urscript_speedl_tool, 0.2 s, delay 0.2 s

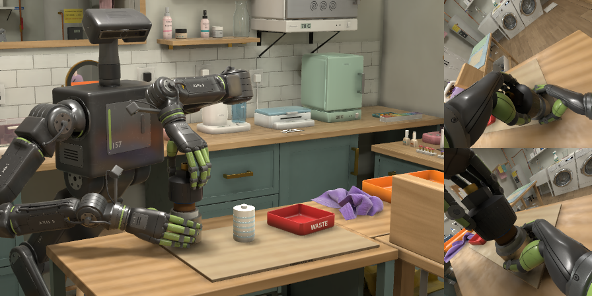R -94 552 1716, 73 37 58, 64 -8 -76, 75, tips 21 4 125, 22 97 127, 6 92 125, -12 91 122, -28 93 108. L -91 436 1713, -1 100 0, -66 -1 75, 73, tips 16 -3 125, 21 -91 126, 4 -92 125, -13 -87 122, -27 -86 110. Base. Camera 600, 0 21 98, 100 0 0

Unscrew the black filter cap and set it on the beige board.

speedl(in_tool([0.000, 0.000, 0.000, 0.00, 0.00, 0.00]), a=5) # right
rq_move(95) # right
set_thumb([0.000, 0.000, 0.000]) # right
set_index([0.000, 0.000, 0.000]) # right
set_middle([0.000, 0.000, 0.000]) # right
set_ring([0.000, 0.000, 0.000]) # right
set_little([0.000, 0.000, 0.000]) # right
speedl(in_tool([-0.021, -0.183, 0.037, 0.03, 0.02, 0.36]), a=5) # left
rq_move(100) # left
set_thumb([0.000, 0.000, 0.000]) # left
set_index([0.000, 0.000, 0.000]) # left
set_middle([0.000, 0.000, 0.000]) # left
set_ring([0.000, 0.000, 0.000]) # left
set_little([0.000, 0.000, 0.000]) # left
set_base([0.000, 0.000, 0.00])
